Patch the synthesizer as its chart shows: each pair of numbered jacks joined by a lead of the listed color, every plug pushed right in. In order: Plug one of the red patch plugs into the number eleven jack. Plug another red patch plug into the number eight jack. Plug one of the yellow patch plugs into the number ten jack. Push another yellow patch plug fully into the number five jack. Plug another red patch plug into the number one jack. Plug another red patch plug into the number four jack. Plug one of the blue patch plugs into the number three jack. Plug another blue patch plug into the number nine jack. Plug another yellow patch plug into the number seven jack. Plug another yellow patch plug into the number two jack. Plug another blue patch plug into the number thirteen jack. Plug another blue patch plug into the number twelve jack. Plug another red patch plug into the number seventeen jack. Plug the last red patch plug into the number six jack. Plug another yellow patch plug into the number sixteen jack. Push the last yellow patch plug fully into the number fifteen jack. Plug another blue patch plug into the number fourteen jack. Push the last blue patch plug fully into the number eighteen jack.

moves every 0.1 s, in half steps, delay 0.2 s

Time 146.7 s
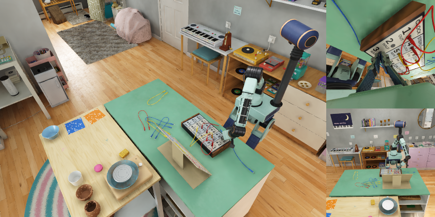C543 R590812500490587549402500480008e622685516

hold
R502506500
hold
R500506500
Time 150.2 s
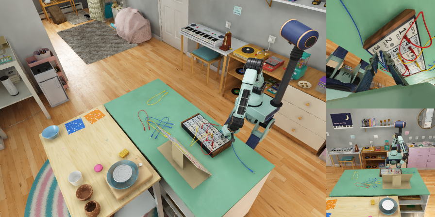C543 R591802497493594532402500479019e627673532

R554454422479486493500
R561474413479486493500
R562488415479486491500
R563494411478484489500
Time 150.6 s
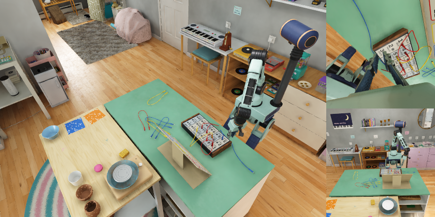C543 R599790485494598518405500470019e632668537

R565498411478484489500
R565500411478486489500
R561512413478486489500
R559528414476484487500
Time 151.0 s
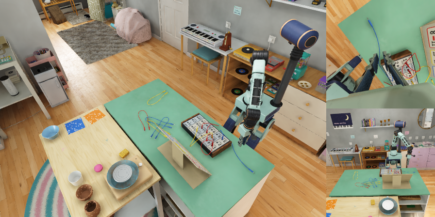C543 R614788463500600500409500458019e633670534

R553552425478484487500
R541574442478486487500
R529584458480486486500
R517586474482488486500
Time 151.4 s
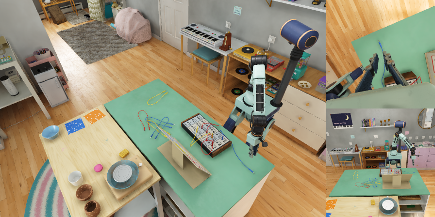C543 R624794447508599487414500449019e629674528

R510572485485490490500
R507558491487492492500
R505536493491496495500
R502518498
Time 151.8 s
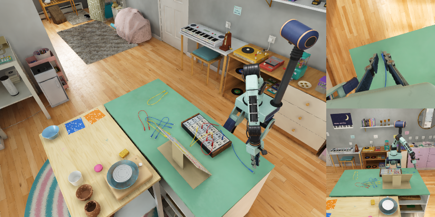C543 R629812440519595475420500440019e616685520

hold
hold
hold
hold
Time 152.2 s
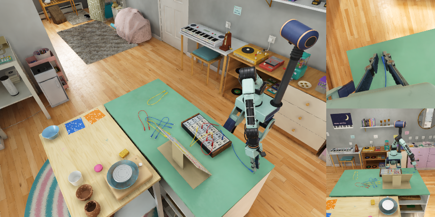C543 R630816439521594473421500439019e615687519

R497506504493500495507
R493514509487500490500
R490522513482500484500
R490524513477498481500
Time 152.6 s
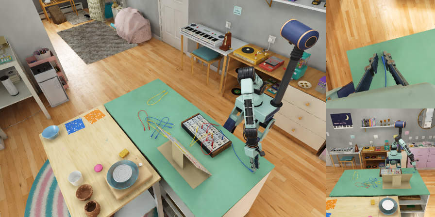C543 R629817440523593470420500439024e613687520

R489522511477498481500
R489520509477500481500
R493520507480500484500
R493518505484500486500
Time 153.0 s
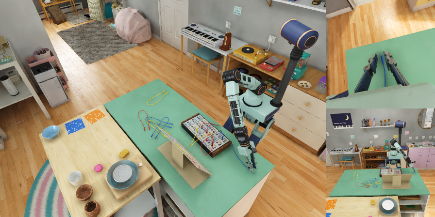C543 R627822443535582454421500439026e590701534

R497516504486500488500
R497516504489500489500
R498518502491500493500
R500520500494500497500
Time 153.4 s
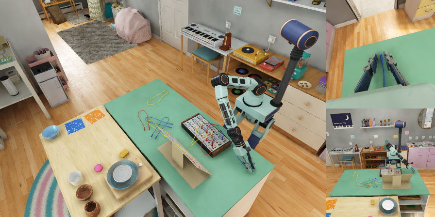C543 R626826444542573446421500439026e578715543

R500514500498500498500
hold
hold
R500504500500500500490
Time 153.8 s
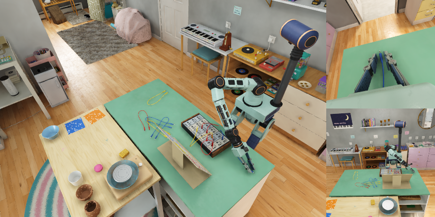C543 R626828444544570444421500439026e575720545

R500504500500500500490
R500504500502500500490
R500502500502500502484
hold
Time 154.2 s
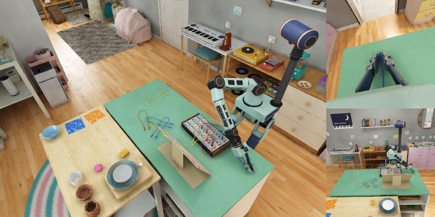C543 R626828444544570444421500439014e575721546

R502502500500500500500
hold
R500502500
hold
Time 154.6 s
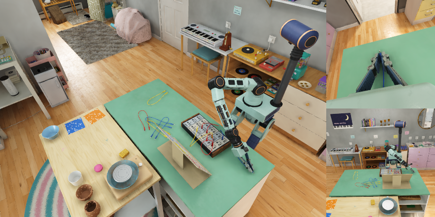C543 R626828444543570444421500439007e576721545

hold
R500498500
R500478502504500501500
R499452504507498507500
R493424511516496514500
R488406520525496519500
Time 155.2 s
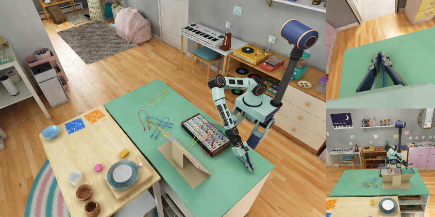C543 R626825445543572445421500439007e576718545

R487396524529496524500
R486396528530494526500
R480398533530494526500
R473406540529494524500
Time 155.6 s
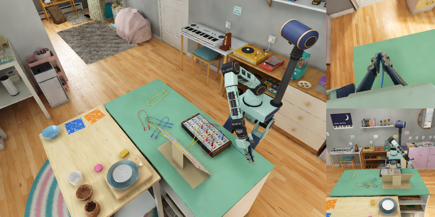C543 R623805449532586460423499436007e595690542

R465422553529494524500
R454438568532494526500
R448464579530496528500
R443486586530496528500
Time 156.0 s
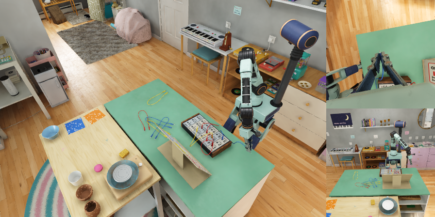C543 R617786459517597481426499433007e617672545

R439498593530494528500
R437504593530494528500
R441506590528494529500
R439506593528496529500
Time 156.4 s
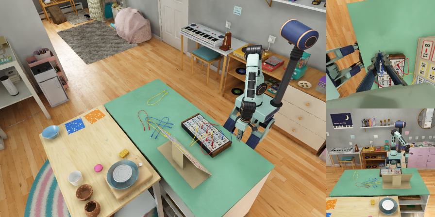C543 R604783481495600505429500430007e629666548

R439506593528496529500
R439508593528494531500
R439512593528494531500
R441520592528494531500
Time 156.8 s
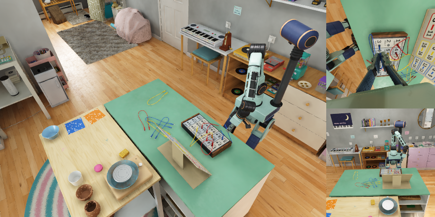C543 R592784501474594524431500427007e633664549

R444540584526496531500
R451560573524496531500
R465574553521494525500e437546432
R477578537517494522500
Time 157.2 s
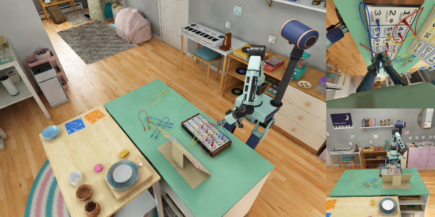C543 R581792519455580540434500425007e629667543

R485566522510498513500
R492550515
R497528506
R500510502500498500500
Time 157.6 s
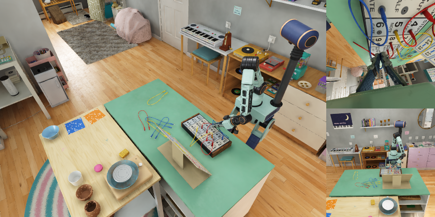C543 R577805525446571546435500424007e619676532

hold
hold
R502506500502500502500
R504514499502500504500
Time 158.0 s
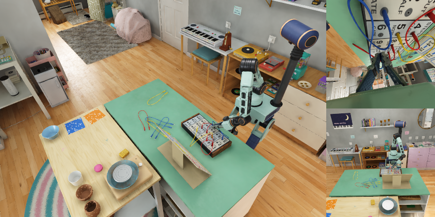C543 R577807525446571545436500423007e617678530

R502516498
R500512500
R500510500
R502508500
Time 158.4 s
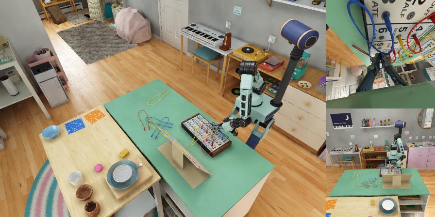C543 R578810525445569546436500423007e616680527

R500508500
R500510500
hold
hold
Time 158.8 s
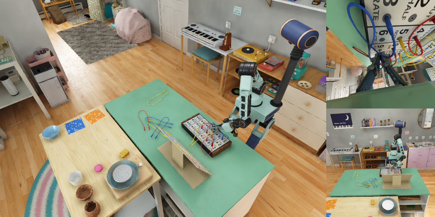C543 R578812525445569546436500423007e615682526

hold
hold
R500500502490502487500
R501500504481502474500
R501500504476500467500
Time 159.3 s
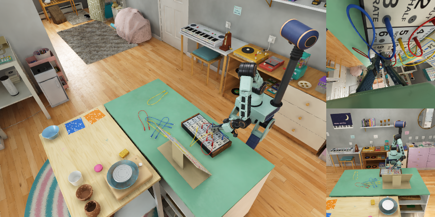C543 R578812525444569546436499423007e615682525

R500500502478500469500
R502504500487500479500
R502508500495500493500
hold
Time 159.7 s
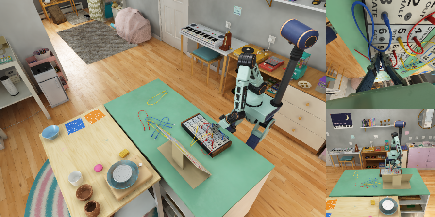C543 R577812525461586533435500424007e616673542

R502506500
hold
hold
R502512500
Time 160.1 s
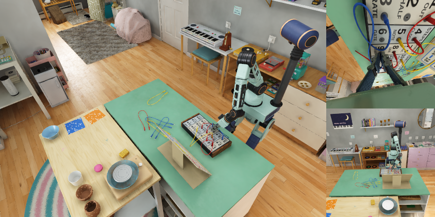C543 R577812525462587532435499424007e616673541

R502520500
R502522500
R502522500
hold
hold
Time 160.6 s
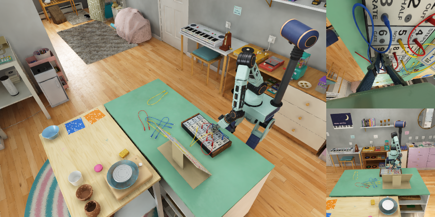C543 R577814525461586532435499424007e615675540

hold
R502510502
R502504502
R502500502
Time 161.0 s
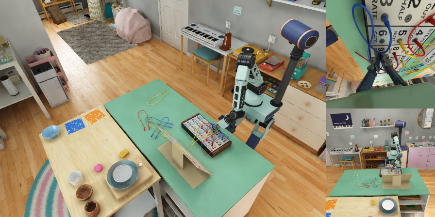C543 R577814525461586532435499424007e615675540

R502498500
R502496500
hold
R502494500
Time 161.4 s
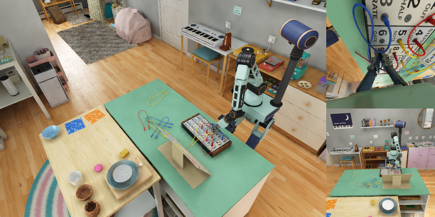C543 R577814525462587531435499424007e615674541

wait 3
R502502500
R502508500
R502514500
R502516502
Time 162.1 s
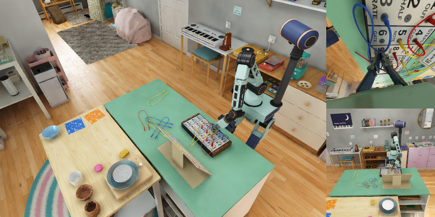C543 R577814525462587531435499424007e615674541

hold
hold
R502510502
R502504502
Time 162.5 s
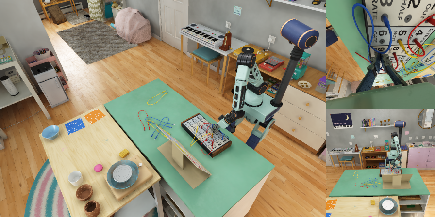C543 R577814525461586532435499424007e615675540

R502502502
hold
hold
R502502502500500498511
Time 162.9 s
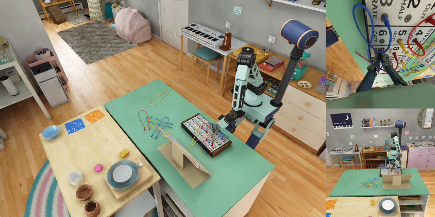C543 R577814525462587532435499424007e615674541

hold
hold
hold
R503486496
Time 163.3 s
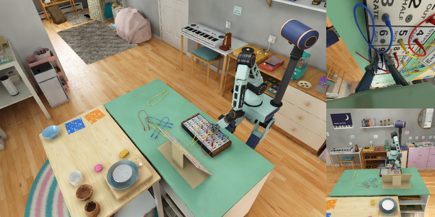C543 R578814525462587531435500424019e615674541

R509462491
R515438488
R518426486
R518428486
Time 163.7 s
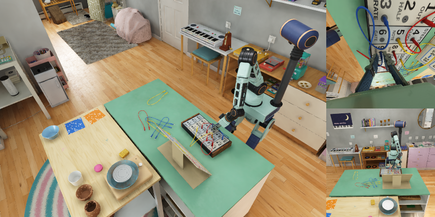C543 R579808524462587531436500424019e618672543

R515444488502500500500
R509466493
R504486498
hold
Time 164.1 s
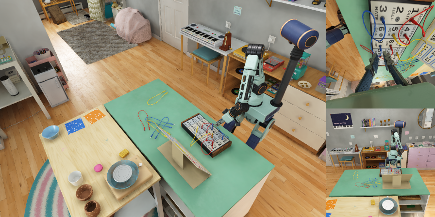C543 R583794521462587531436500423019e631665550

hold
hold
B500498500
B500495500
B500491500
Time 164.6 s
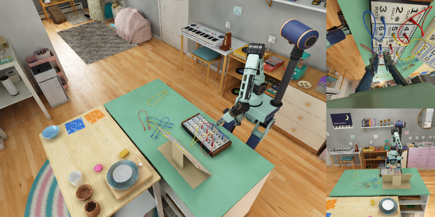C543 R583794521462587532436500424018e631664550

B500488500
B500485500
B500481500
B500478500
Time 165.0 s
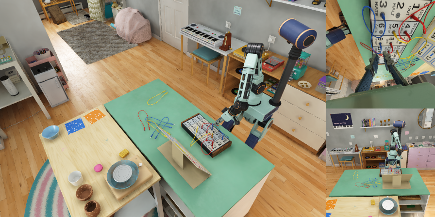C543 R580794524462587532436500424019e628665554

B500475500
B500473499
B500470499
R500500500 B500468500
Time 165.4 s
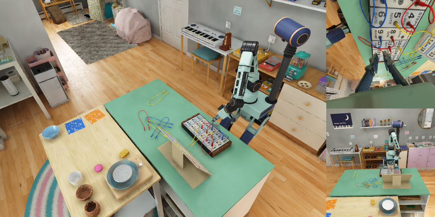C543 R575794531462587532436500424018e623665560

B500467500
B500465500
B500463500
B500462500
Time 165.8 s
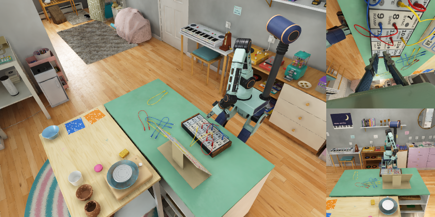C543 R566794544462587532435500424018e613665574

B500462499
B500462499
B500460500
B500461500
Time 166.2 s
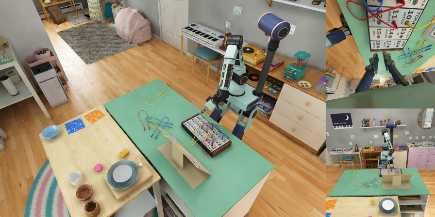C543 R556794557462587532435500424018e603665587

B500462500
B500463500
B500463500
B500465499
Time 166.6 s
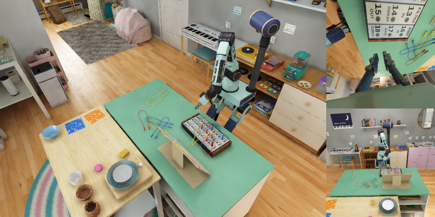C543 R547794569462587532435500424018e595665597

B500467499
B500469500
B500472500
B499474500
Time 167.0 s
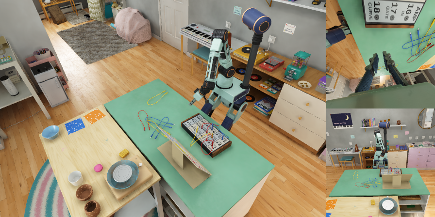C543 R538794581463587532435500424018e586665610

B499477500
B500480500
B501483500
B500487500
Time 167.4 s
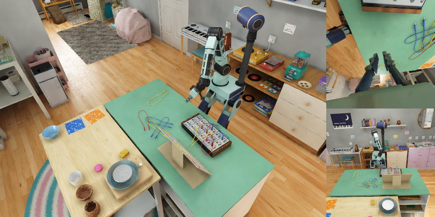C543 R530794592462587532435500424018e578665621

B500490500
B500493500
hold
hold
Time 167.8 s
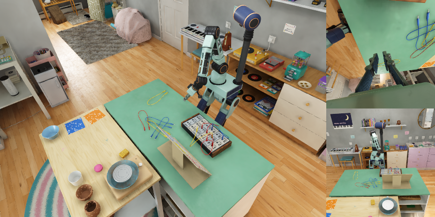C543 R527794596463587532435500424018e575665624

hold
R488502520495502495507
R475504542491506489500
R462506561488508485500
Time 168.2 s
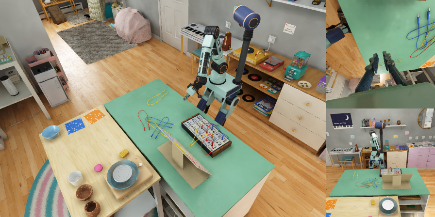C543 R527794596462587532435500424018e575665625

R455510572486510482500
R452510577481510480500
R450508579481510480500
R452508579482510482500
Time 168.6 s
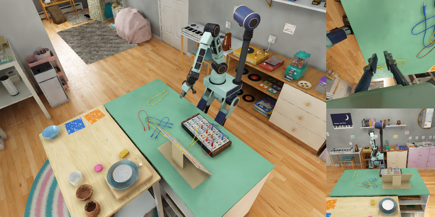C543 R518796611476594524430500428025e576663635

R450508579482510482500
R450508579482510484500
R452508577484510484500
R456508568484508486500
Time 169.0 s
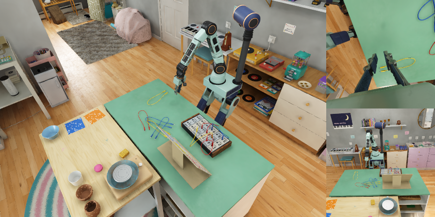C543 R509797626489599513425500433026e571664643

R465508555487514490500
R480504533493548495500
R493500511500584500500
R500500500502602502500
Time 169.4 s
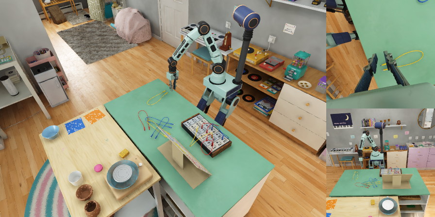C543 R500799641500600501420500440026e563668654

R502500498502606500500
R500500500500608500500
R500500500500606500500
R500500500500608500500
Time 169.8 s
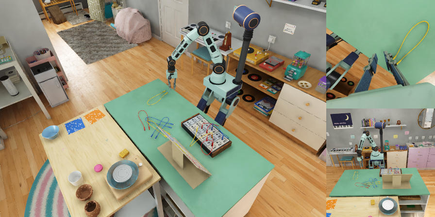C543 R500799643500600500400500507025e562668650

R500500500502608500500
R500500500502606500500e500500486
R500500498500608500500
R500500500500606500500
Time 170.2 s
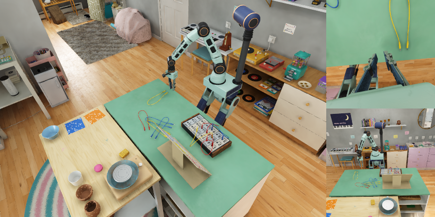C543 R500799643500600500436500576025e562667646

R500500500500608500500
R500500500500606500500
R500500500500606500500
R500500500500608498500
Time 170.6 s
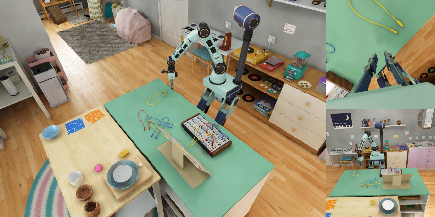C543 R500799643500600500521500598026e563667641

R500500500500606498500
R500500500500608500500
R502500500502608500500
R502500500502608500500
